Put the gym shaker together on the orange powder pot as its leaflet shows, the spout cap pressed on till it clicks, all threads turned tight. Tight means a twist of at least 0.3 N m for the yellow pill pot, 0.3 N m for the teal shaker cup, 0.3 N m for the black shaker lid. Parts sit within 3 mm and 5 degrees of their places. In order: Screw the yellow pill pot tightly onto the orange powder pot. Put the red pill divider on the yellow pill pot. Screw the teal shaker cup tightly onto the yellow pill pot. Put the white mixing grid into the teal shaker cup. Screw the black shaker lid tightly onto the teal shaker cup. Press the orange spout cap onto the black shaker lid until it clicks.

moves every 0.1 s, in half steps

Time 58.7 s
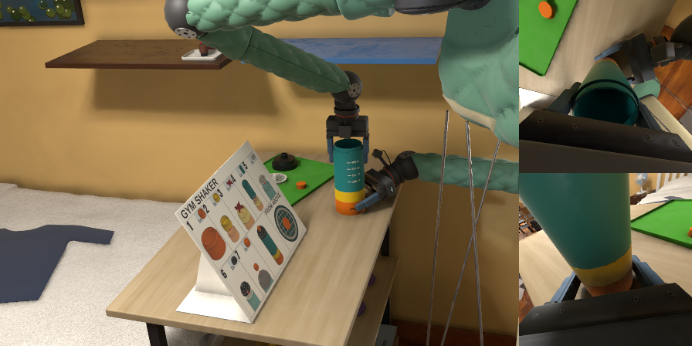C524 R547717665412529462460501592085e691679607 L549685666500600499596500473085e459561612

hold
L503496499502504501500
L503496499502510501515
L503496499500510500500
L504496501500506500500
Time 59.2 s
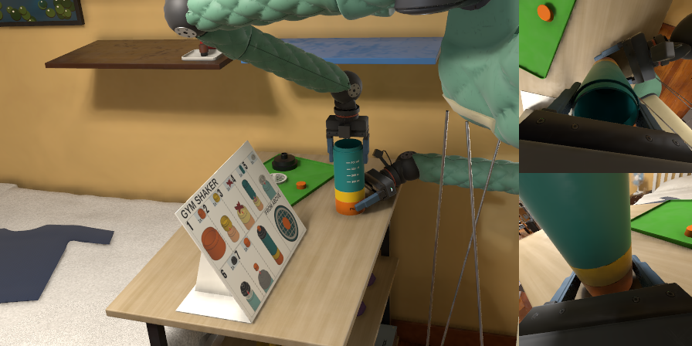C524 R547717665411529464463501593085e692679605 L549685666500600500595500468095e459560612

hold
L503494499
L503476497500492500500
R502496501 L503454497500486500500
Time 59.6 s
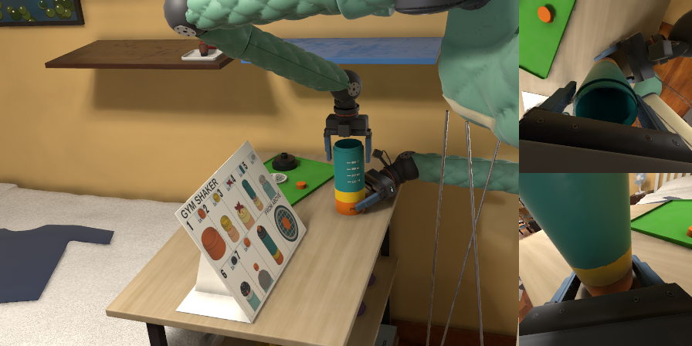C524 R547717665412529463461501592085e692679606 L549683666500600500595499469100e459559611

L503428499500488500500
L503412505501492503460
L500434540508484509460e505462516
L495472576516472516460
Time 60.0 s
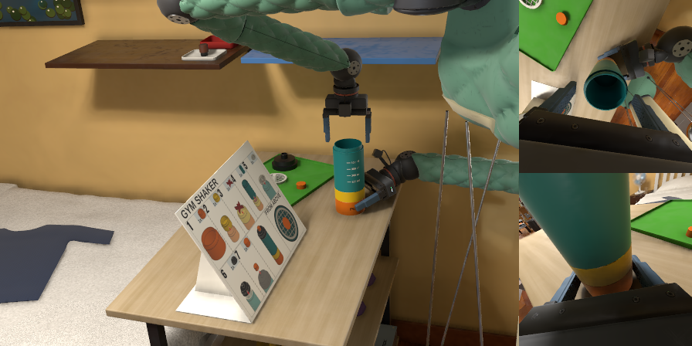C524 R547717665412529463462500592085e692679606 L549669669498600502598502478100e457551610

L479514600522460522500
L456542604528454524462
L436556595533454521500
L422558586536454520500
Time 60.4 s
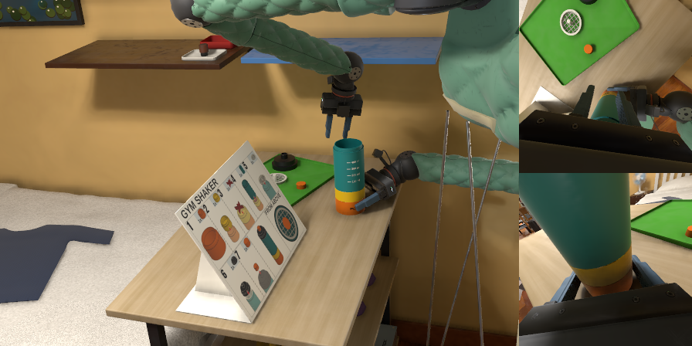C524 R547717666412529463462501592085e692679606 L541676690481597517598518510040e463558618

L414558573536456518500
L407558567539458517500
R503498499 L402558563542460513500e507566490
L400558563543462511500
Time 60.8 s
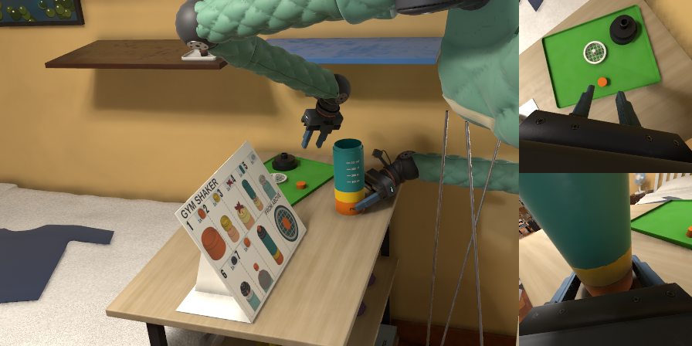C524 R547717665412529463462500592085e692679606 L522688705464587533587520544040e464570616

L403554559541464511500
L402556557541466509500
L410550553541470509500
L423544543536476507500
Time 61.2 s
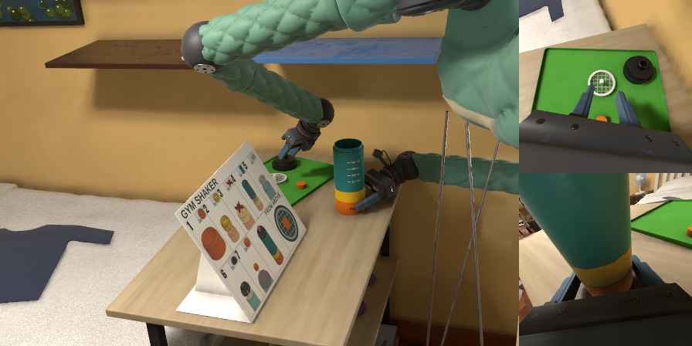C524 R547717665412529463462501592085e692679606 L503699717450574545573509568040e466584613

L451538528528482505500
L475532513518490502500e520538504
L493518502510496501500
hold
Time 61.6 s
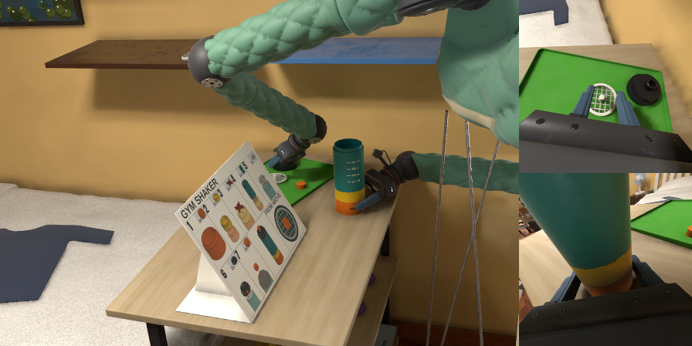C524 R547717665412529463462501592085e692679606 L495706722445567550566500575040e469591613

L503500497
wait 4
R501498498
hold
hold
R503500499
hold
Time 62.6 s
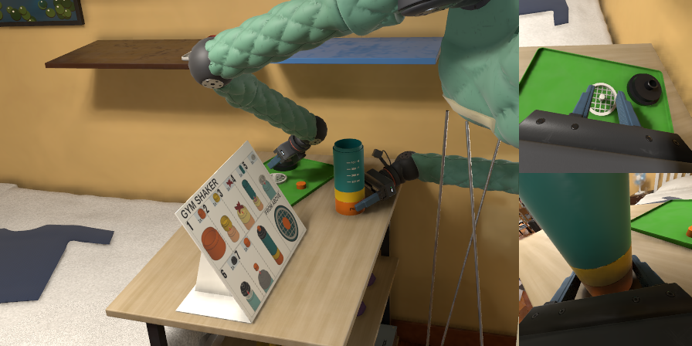C524 R547717665412529463462501592085e691679606 L495706722444566550566499575040e469591612

L500504500
L499516502
L497530503
L494540506
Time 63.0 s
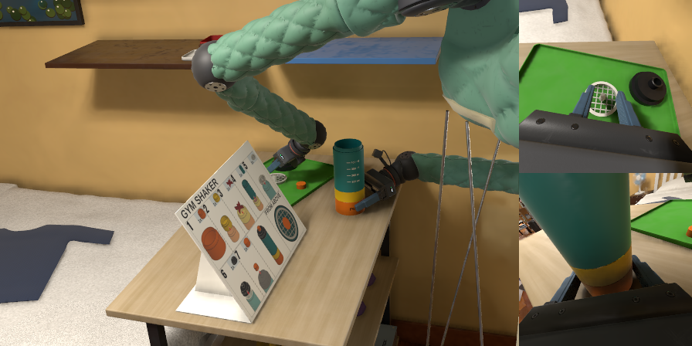C524 R547717665412529463462501592085e691679606 L495711722444566550566499575040e470594613

L494542506
L496536505
L497520503
L499506502
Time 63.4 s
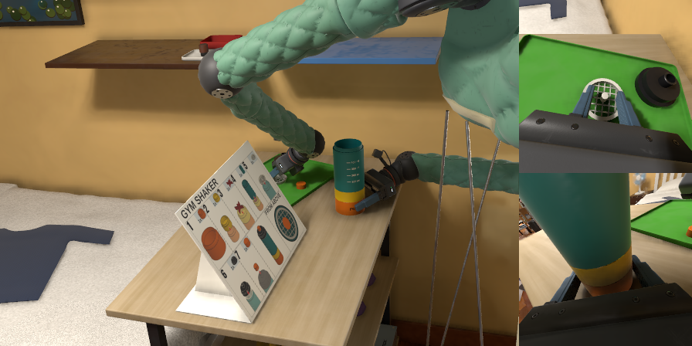C524 R547717665412529463462501592085e691679606 L493718724444566550566499575040e473599614

hold
hold
L503496499499500502460
hold
hold
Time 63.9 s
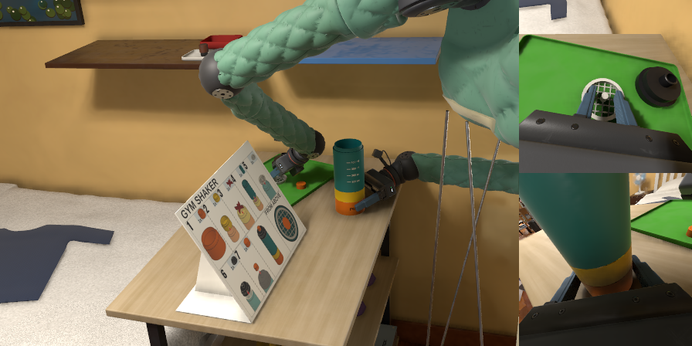C524 R547717665412529463462501592085e691679606 L493718724444566550566500575022e474599614

hold
hold
hold
hold
hold
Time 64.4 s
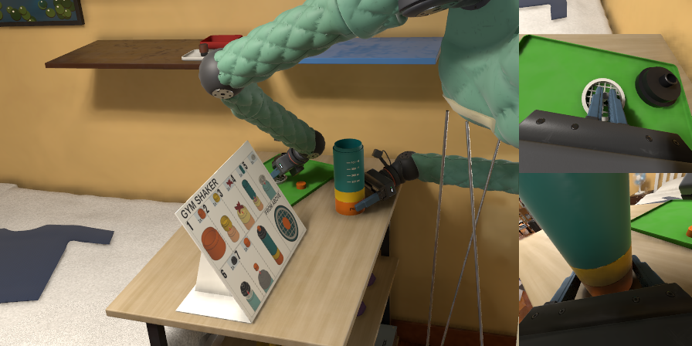C524 R547717665412529463462501592085e691679606 L493718724444566550566500575011e474599614

L503474497
L506450495
L516424484498504499500e473456493
L533408470498506499500e465446485
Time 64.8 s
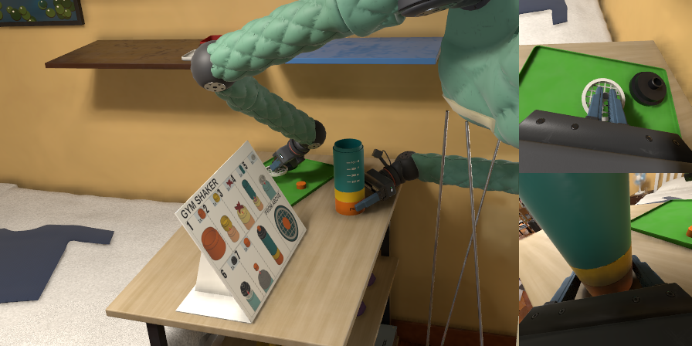C524 R547717665412529463462501592085e691679606 L495707721445567551568500573011e470594613

L546400454499508497500e461442477
L558398443500510500500
L562398436500512500500
L563402434500512500500
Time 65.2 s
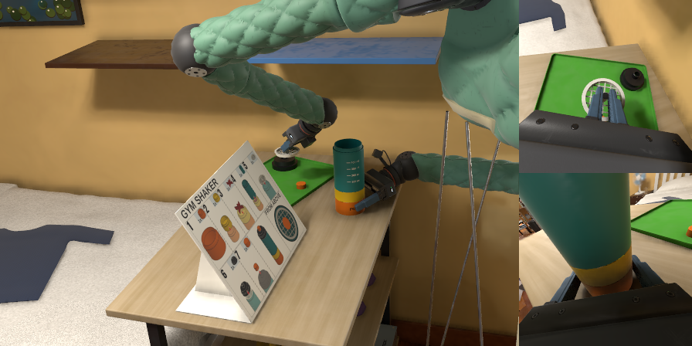C524 R547717665412529463462501592085e691679606 L506687710450567554573500568011e461582606

L568402431498512499500
L571404430498512499500e479458479
L574412427500510500500e484462484
L579418422500510500500
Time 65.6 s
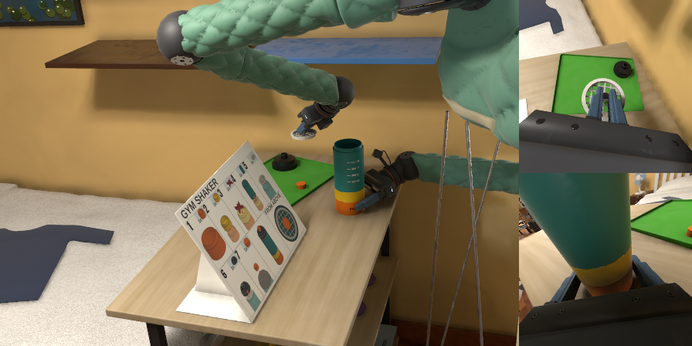C524 R547717665412529463462501592085e691679606 L520668695454567558578499562011e455573599

L583432417499512502500
L587446412499512502500
L591468405500510500500e503510503
L591488407500508500500
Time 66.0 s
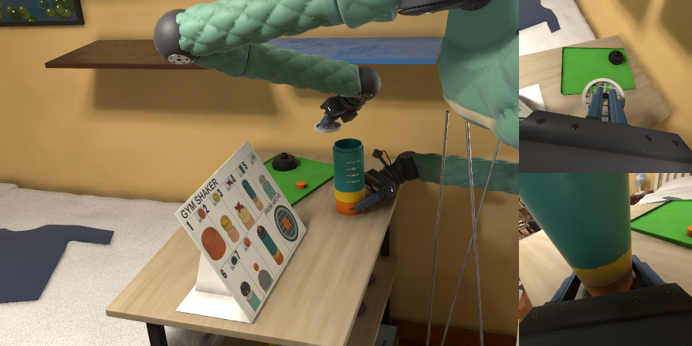C524 R547717665412529463462501592085e691679606 L537659676459567562583500556011e454572597

L587504412
L575514423499504502500
L559514439
L537508462502502501500
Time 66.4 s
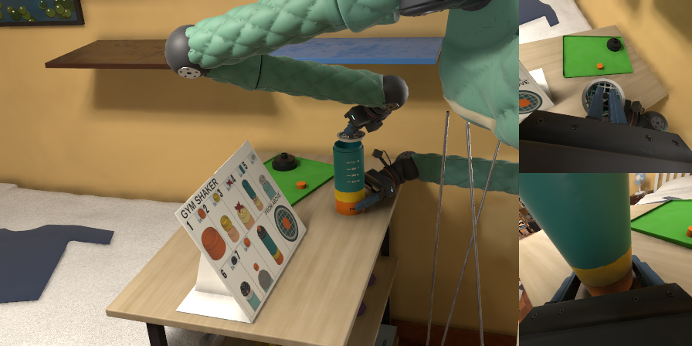C524 R547717665412529463462501592085e691679606 L551661662460567563584500554011e458581601

L521504479
L512502489500502500500e503500505
L506500494
L505498497
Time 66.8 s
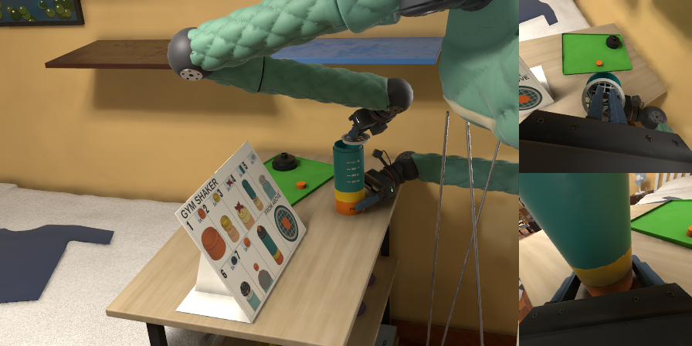C524 R547717665412529463462501592085e691679606 L552662660461567563585500553011e459583602

hold
hold
L498500508495500496500
L492502518488500492500
L485504527484500491500
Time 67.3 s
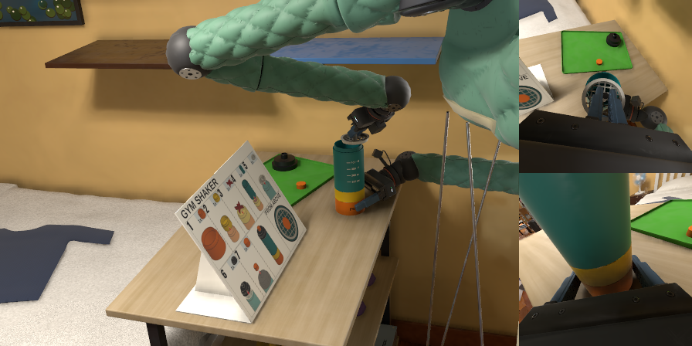C524 R547717665412529463462501592085e691679606 L551663662462570561585500553011e458581601

L485508529484500491500
L488510525484500491500
L491512520486500491500
L496512513492500493500
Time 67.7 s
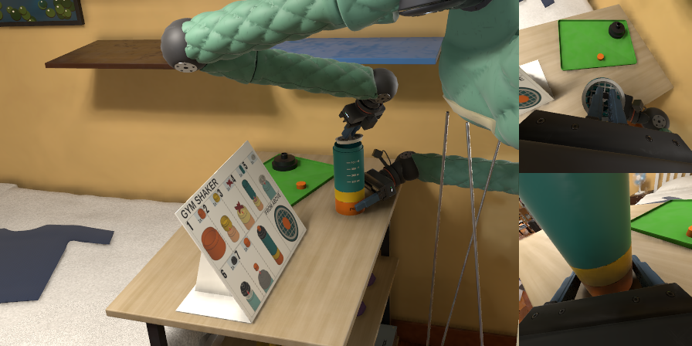C524 R547717665412529463462501592085e691679606 L548665667467579552585500553011e456577600

L497510510
L496506507502500501500
L498504508505500504500
L501504504510500507500
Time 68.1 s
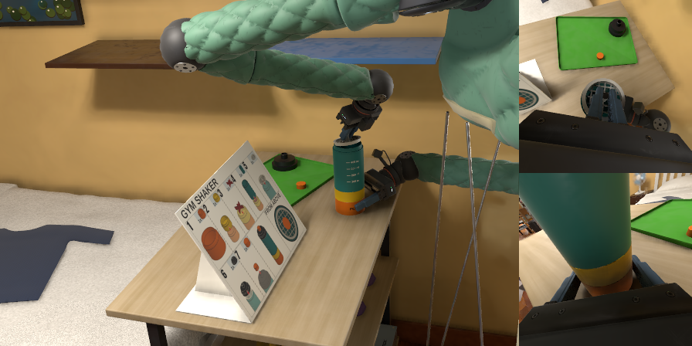C524 R547717665412529463462501592085e691679606 L547667669468579552585500553011e456577600

L502506501517500512500
L503508497521500513500e512524508
L506508495521500513500e513522512
L505504497514500509500e512516510
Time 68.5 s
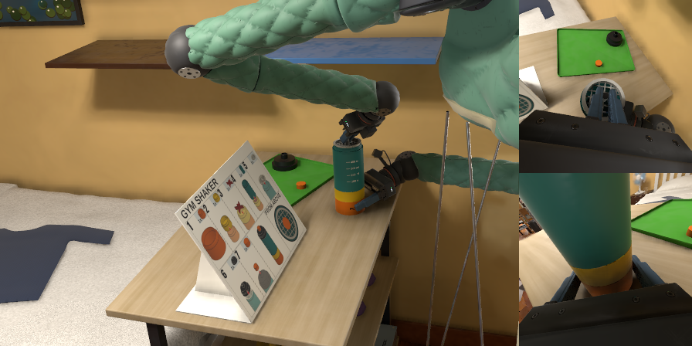C524 R547717665412529463462501592085e691679606 L547669668462569562585499553011e459582601

hold
hold
L503498499500500500515
hold
hold
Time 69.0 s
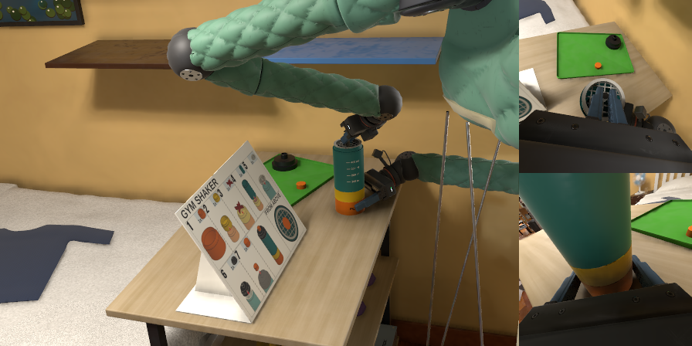C524 R547717665412529463462501592085e691679606 L548669668461567563585500553016e459583601

hold
L503494499
L503476499
L499458502501496498540
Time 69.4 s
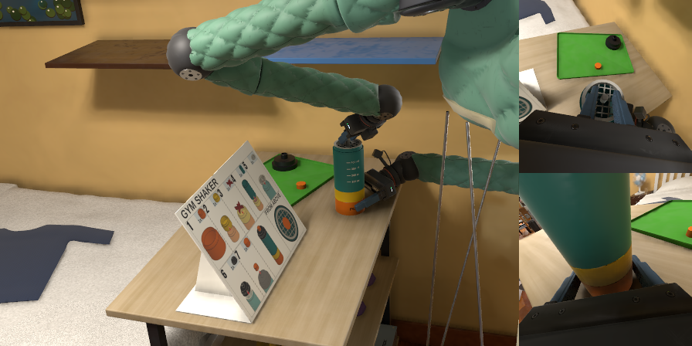C524 R547717665412529463462500592085e691679606 L547668668461567563585499553026e459582601

L482462517506480481540
L459484535513462460540
L438510550518444445526
L432528556518434438500e483530429
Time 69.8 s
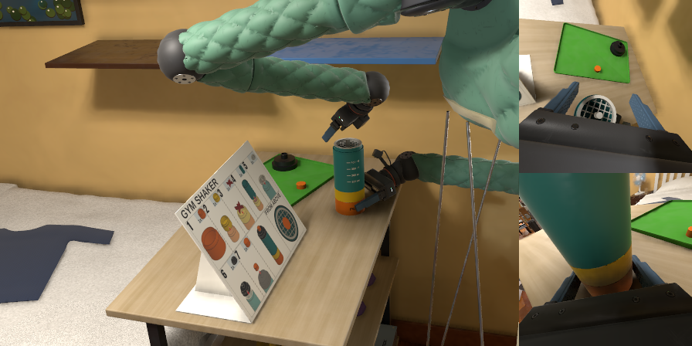C524 R547717665412529463462500592085e691679606 L540664675463572559567477570092e454583591

L428538561518428438500e491534443
L431538560517428440500e498536453
L431538560516426442500e502538461
R503498499 L431538560516424444500e507540471
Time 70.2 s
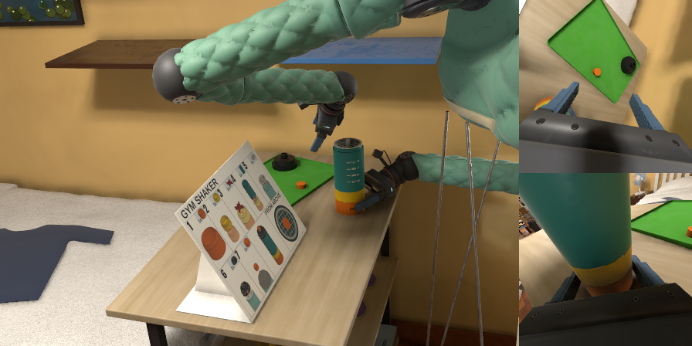C524 R547717665412529463462500592085e691679606 L525673687468581549508451587092e453590581

L429538559513420445500e512540483
L429538557510420449500
L431536558509418451500
L431536558508416454500
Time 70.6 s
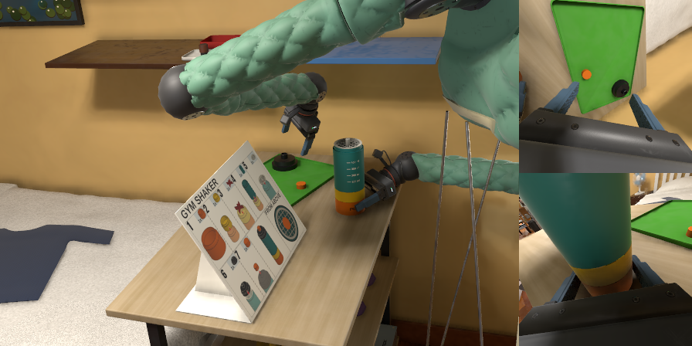C524 R547717665412529463462500592085e691679606 L510681700475589539442454568092e456599578

L437536560507416458500e528544524
L441536561505414459500e533544536
L450534564504412461500e540548546
L458534564501410465500e548550555
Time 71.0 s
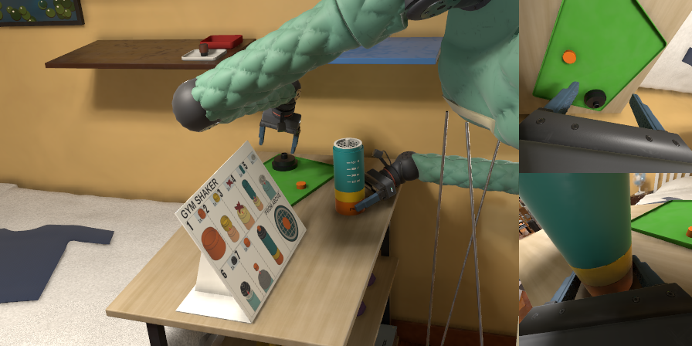C524 R547717665412529463462500592085e692679606 L497689713482594528404477517092e462608583

L468530567500410468500e555548566
L480530569497410470500e562546576
L495528574496408473500e573544588
L511526577495406475500e582540600
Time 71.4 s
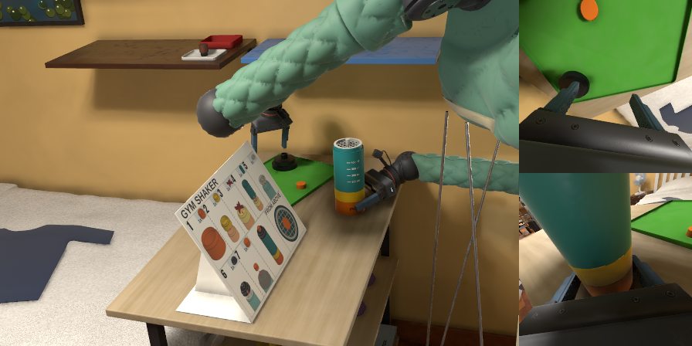C524 R547717665412529463462500592085e692679606 L492696728490598516411498454092e474617597

L531522579492406481500
L543520581491410482500
L550516579490416486500
L543516564490428491500
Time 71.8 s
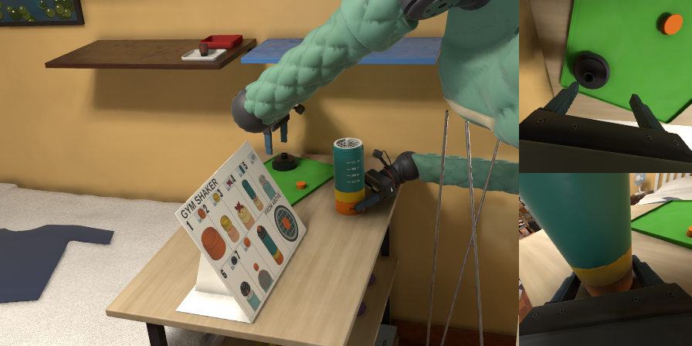C524 R547717665412529463462500592085e692679606 L499702744497600505457503410092e492622617

L532518544494446494500
L518522523496464499500
L506514508498482499500
hold
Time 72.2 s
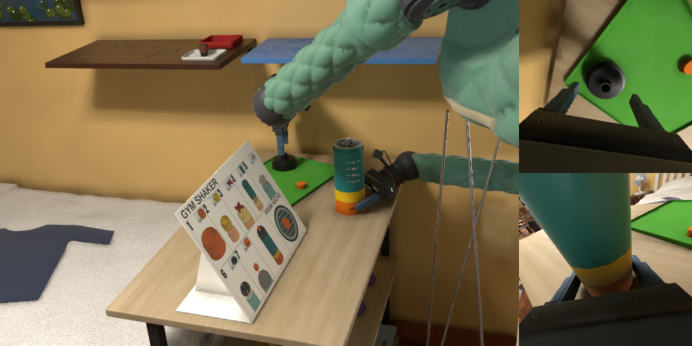C524 R547717665412529463462500592085e692679605 L503706750500600500485500401092e503624626

L501496498
hold
L503498499
L503508499
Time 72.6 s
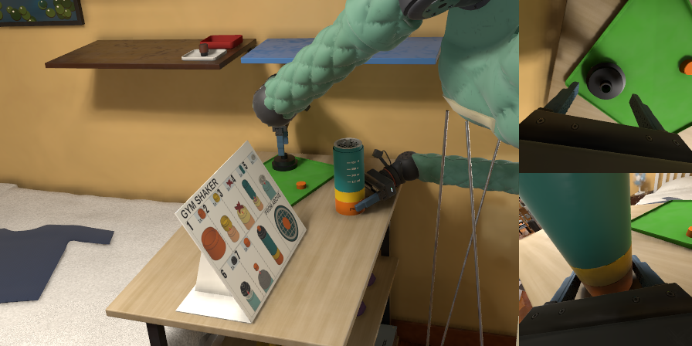C524 R547717665412529463462500592085e692679605 L503706750500600500485500401092e503624626

L503520497e519496521
L503534497e524500524
L501540498e531502527
L503538497
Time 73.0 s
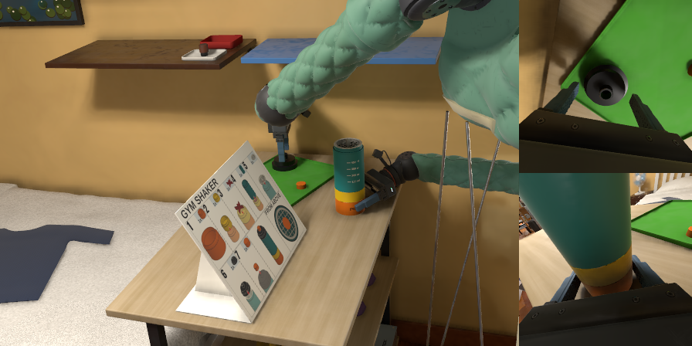C524 R547717665412529463462500592085e692679605 L503713750500600500484500401092e505625627

L503526499
L503514499
hold
hold
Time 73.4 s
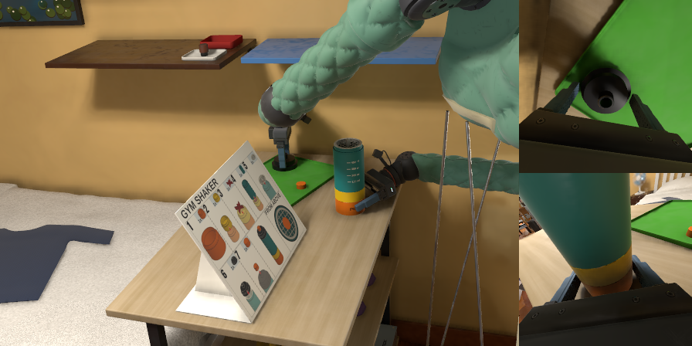C524 R547717665412529463462500592085e692679606 L503718750500600500484500401092e507625628

L501496496499500502460
L503496497500500500460
L503496499500500500460
L501496498500500500460
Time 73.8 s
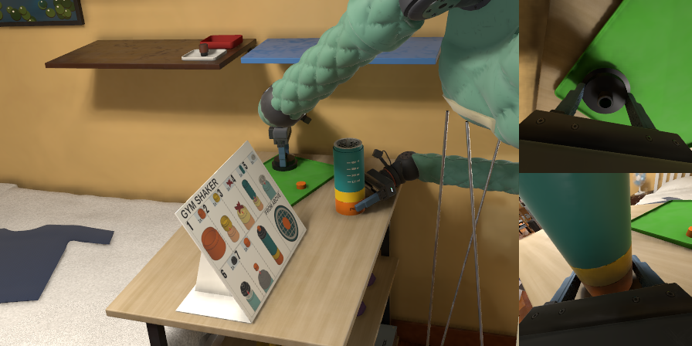C524 R547717665412529463462500592085e692679605 L504718750500600500484500401072e507625628

L503496499500500500490
L501496498500500500490
L503496499502500501490
hold
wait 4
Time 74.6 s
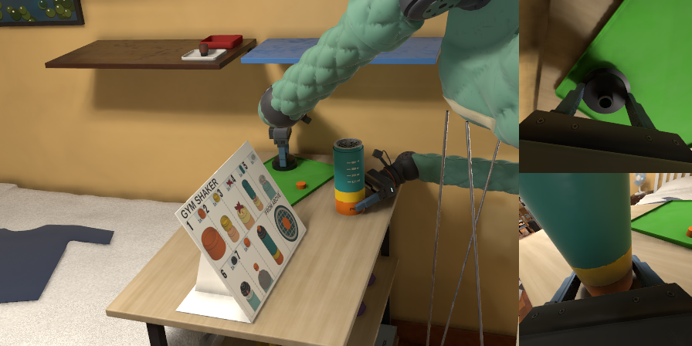C524 R547717665412529463462500592085e692679606 L504718750500600500484500401072e507625628

L499474496
L495452490
L472442470500496500500
L451446444498494499500
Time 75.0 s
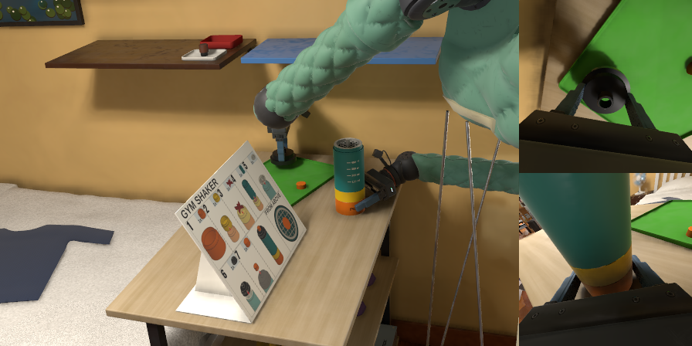C524 R547717665412529463462500592085e692679606 L501710748499600501485501401072e501625624

L429454421498494499500e431494434
L421458406500492500500e425494419
L427458395500490500500e427496405
L447452389499490497500e435496402
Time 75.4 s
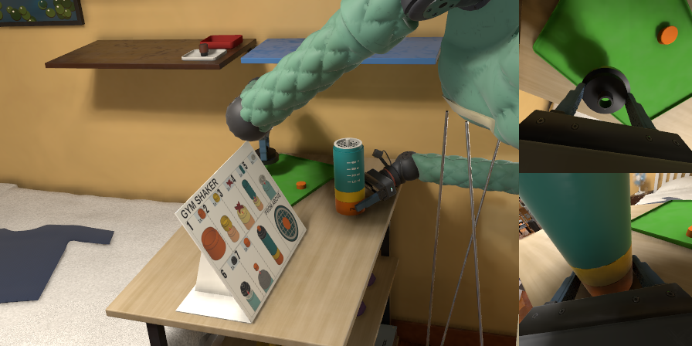C524 R547717665412529463462500592085e692679605 L487702731499600501491501400072e485625605

L478440386498490499500e438496398
L512432390498488499500e449496404
L546428401498488499500e463498417
L572428414498490499500e477500434
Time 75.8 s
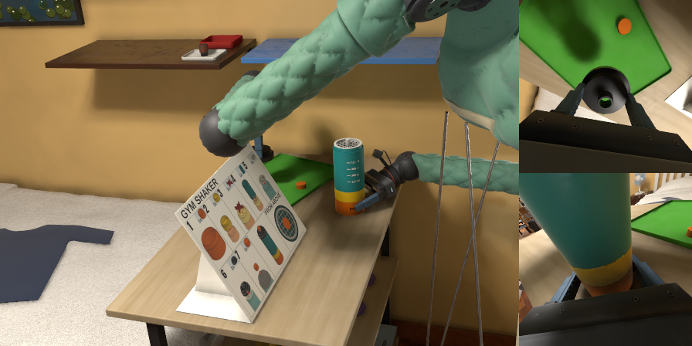C524 R547717665412529463462500592085e692679606 L486689708499600501499501400072e473624583

L595430427498492499500e487502454
L604434437498492499500
L609436442499492497500
L609438447498492499500
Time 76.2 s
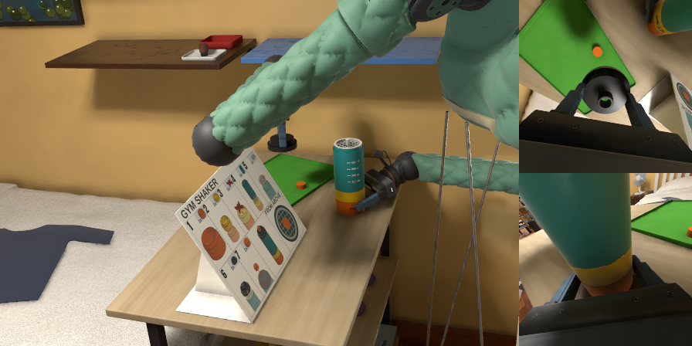C524 R547717665412529463462500592085e692679606 L505676694499600501504501400072e470625573

L610436445498492499500
L610438445498492499500e508512501
L608438444498492499500e511512506
L609440442500492500500e501498511
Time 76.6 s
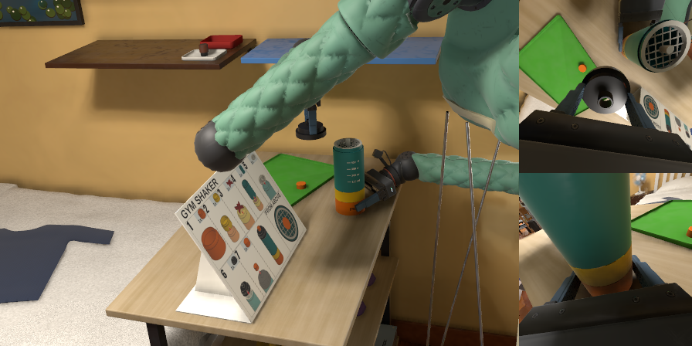C524 R547717665412529463462500592085e691679606 L527663683499600500510500401072e472627571

L596458436500494500500e490486505
L579478431498494499500e492492493
L555494440
L535502457
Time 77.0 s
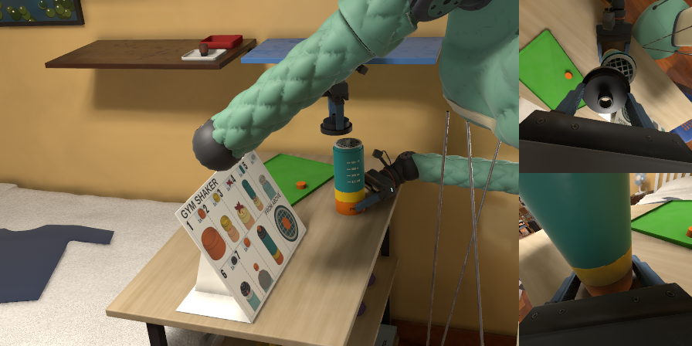C524 R547717665412529463462500592085e691679606 L542658670499600500514500401072e471626569

L519504474
L511502487
hold
hold
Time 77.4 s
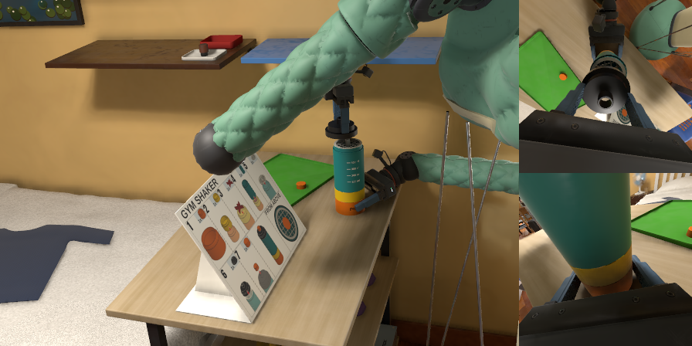C524 R547717665412529463462500592085e691679606 L545659666500600500514500401072e471627568

hold
L509502499
L515508499
L520516498
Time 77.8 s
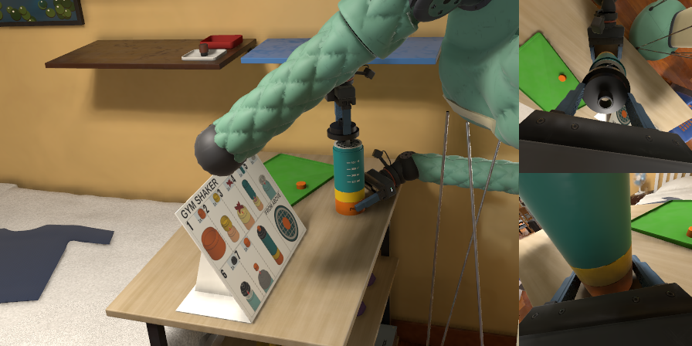C524 R547717665412529463462500592085e691679606 L546661666500600500514500401072e472628568

L521520500
L517522499
L513524500
L507522498
